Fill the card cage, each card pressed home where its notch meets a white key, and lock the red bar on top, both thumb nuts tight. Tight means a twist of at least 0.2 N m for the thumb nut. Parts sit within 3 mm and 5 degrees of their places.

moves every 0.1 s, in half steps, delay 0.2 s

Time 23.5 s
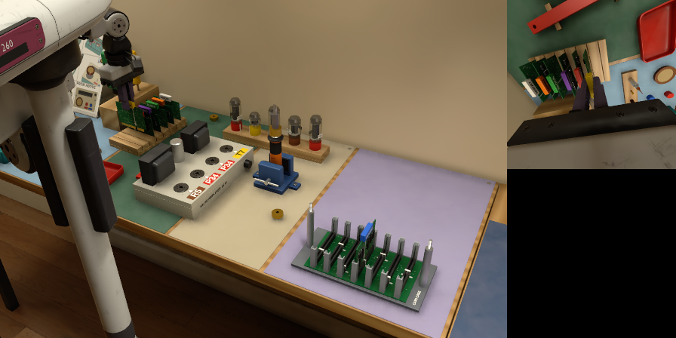C533 R408654575501600500444501417009e342584511

R576436432522516498500e494462478
R594456419532520495500e490494487
R598462419538522494500e490502492
R600466418537526492500
R601466415533530490500
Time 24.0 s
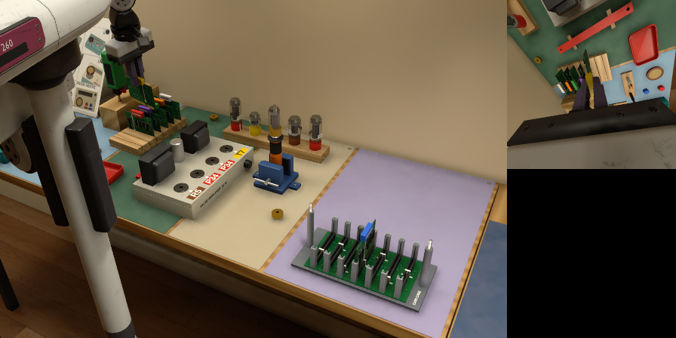C533 R424635559504598518434516427009e341577507

R602466412527534491500e523492519
R600468411521536492500e535514540
R599470409511540496500e550510549
R598472407502542499500
R599472404499546503500
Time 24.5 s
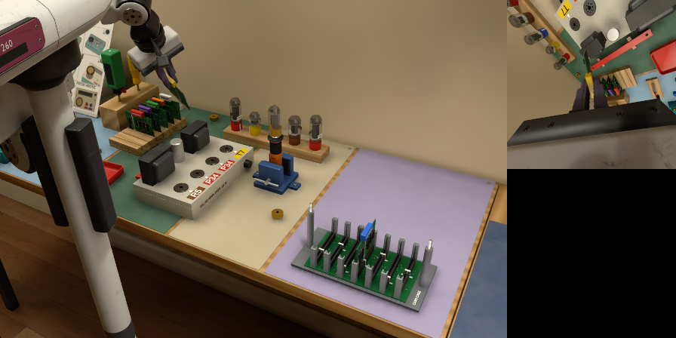C533 R451626535521590539418538457009e348576513

R601474403501548502500e593496555
R601478403501548502500e606512561
R600482402501548502500e613506554
R600486402503546501500
R599490400503544501500e627500534
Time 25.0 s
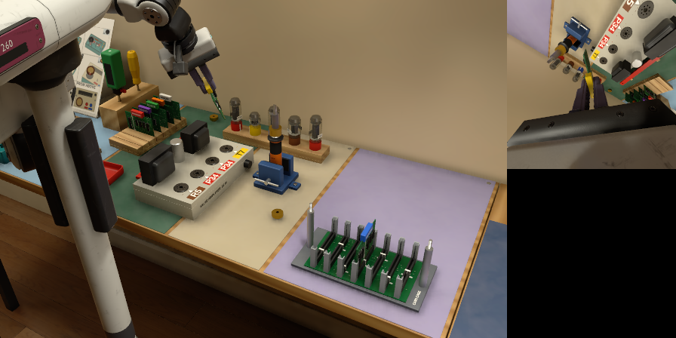C533 R473620513532590530407536490009e373574526

R599498400498542504500e642518532
R597506401494540510500e649514521
R593518401491536519500
R589528399488534528500
R585542404487530533500
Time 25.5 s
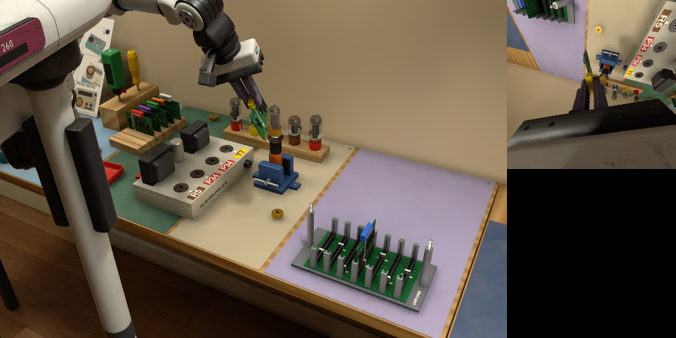C533 R498620487535592516408531524009e408574532

R581554408487526538500
R576562413489522537500
R572566418493520532500
R558574433496516521500
R544580453497512511500
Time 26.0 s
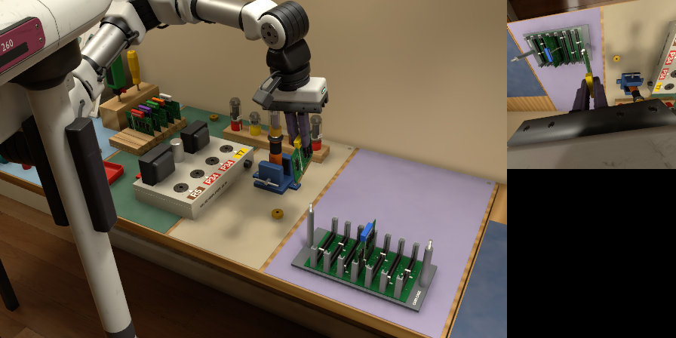C533 R518632464507600500411506544009e448578520

R523576477
R509566492500502500500
R500540500
hold
hold
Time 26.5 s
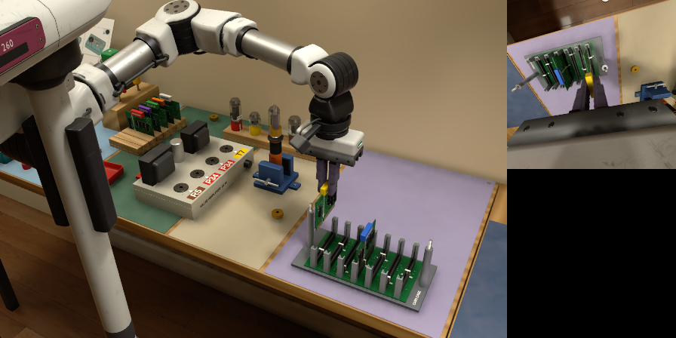C533 R525650455499600499414500551009e458587516

hold
hold
R498516501
R498532501
R498538501
R500534500
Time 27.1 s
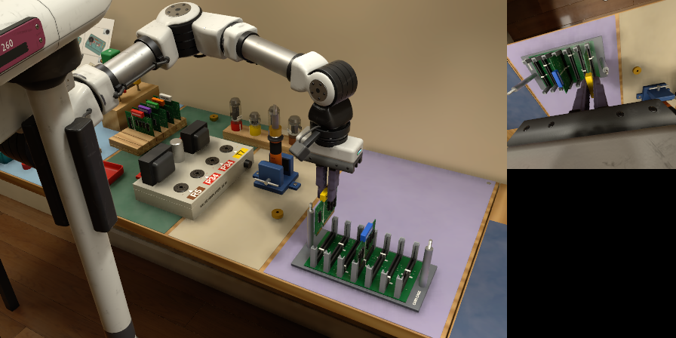C533 R525653455499600499414500551009e458588516

R500536500
R500542500
R500542500
R499542498
R497536499
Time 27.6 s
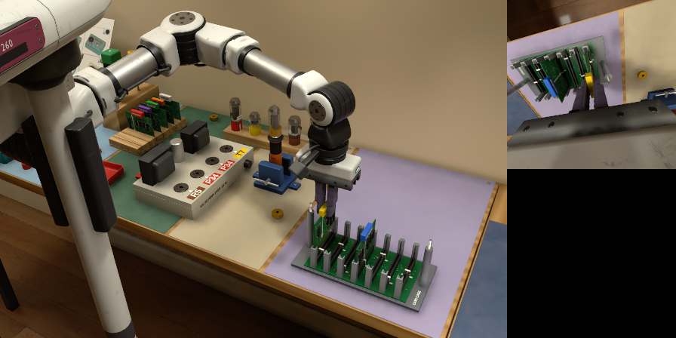C533 R525663455499600499414500550009e459593517

R497532499
R497526499
R497532499
hold
R497530499
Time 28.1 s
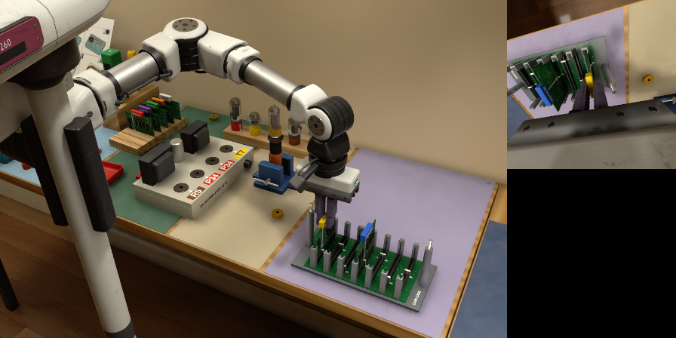C533 R525667455500600499414500550009e459595517

R497514499
R497500499
R497496499
hold
hold
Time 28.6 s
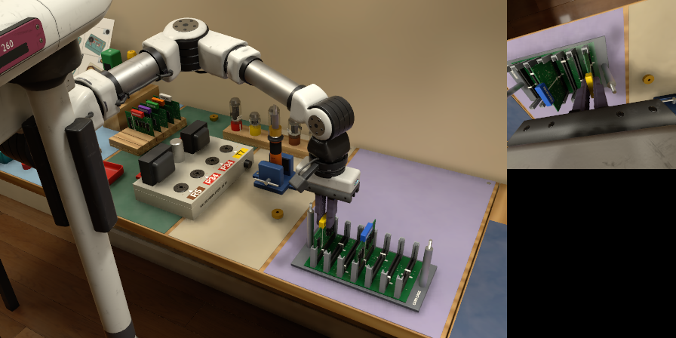C533 R525667455500600499414500550009e459595517

R497496499501500502510
R497496499501500502506
hold
hold
hold
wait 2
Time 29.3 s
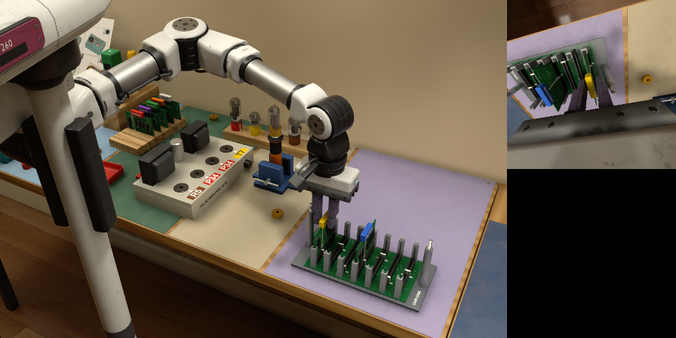C533 R525667455499600499414499550015e459595517

hold
R500478500
R500442500
R485420518500496496500
R454426552501490490500
R430448586504482479500
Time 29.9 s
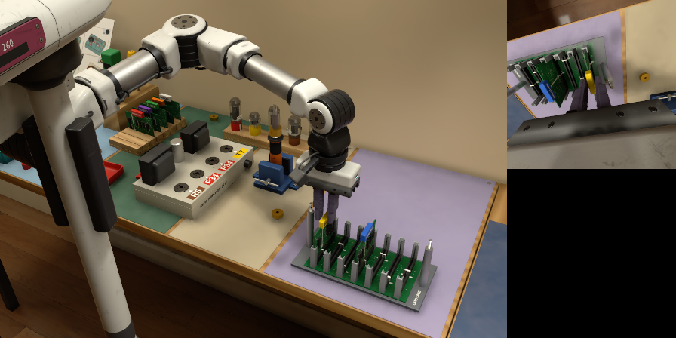C533 R525660455499600499414500550015e457590518

R417470600507480468500
R413482605511476463500e332484562
R411486606513474462500e326494547
R411488608513468467500
R408490608513466474500
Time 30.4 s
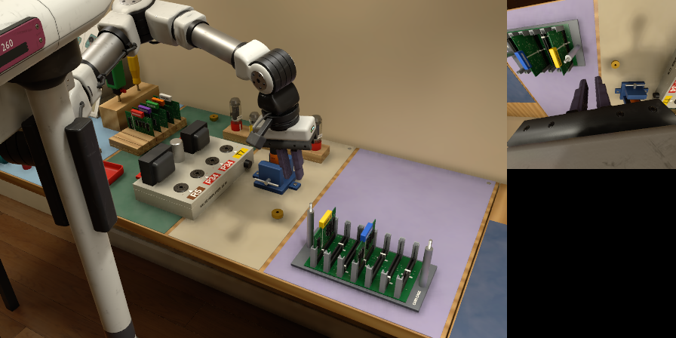C533 R507649478523597507409519536015e420583533

R405494607510460485500
R402494606503456494500
R401496607499454498500
R400498606497452499500
R401500605497450499500
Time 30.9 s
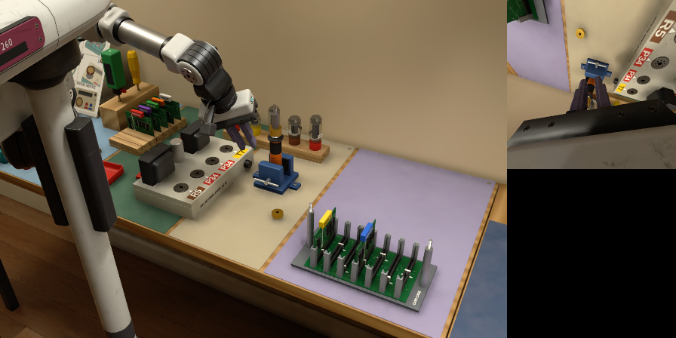C533 R484647505533591523406533506015e381583532

R401500605498448497500e392512455
R400500606501450495500e401514450
R400500606503452494500e406514446
R400502606501454497500e422510451
R398506602494456501500e440512457
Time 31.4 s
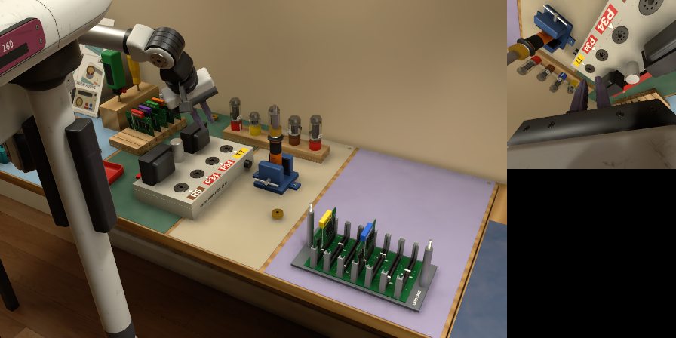C533 R459647532524591535413536466015e353585520

R398510599483460507500
R396510596471464510500
R399510592465468511500
R398512590460472512500
R406514585463476508500
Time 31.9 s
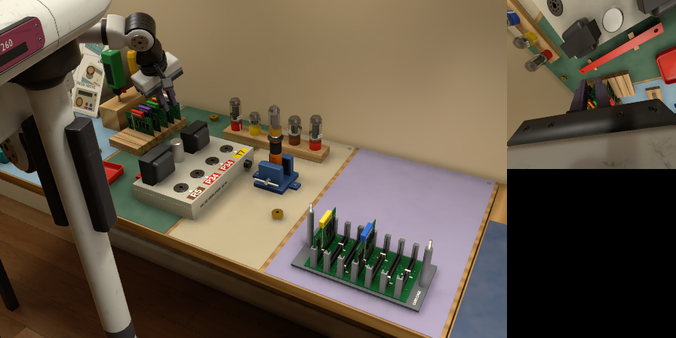C533 R434648557508596527430525433015e343587513

R415518580468480505500
R430526567479484503500
R450536548488488503500
R471534529
hold
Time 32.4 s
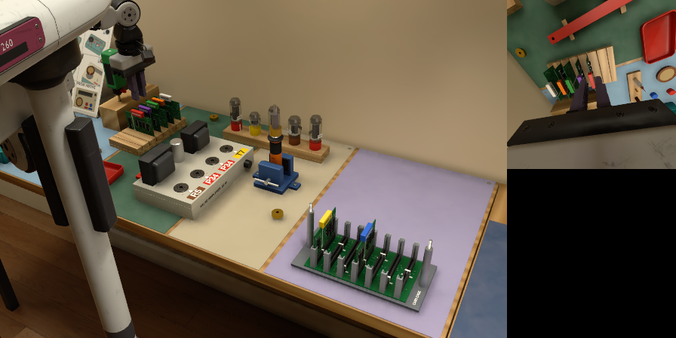C533 R413655578500600500443500418015e346592516

R498504504
hold
hold
R501524502499498498500
R504548502
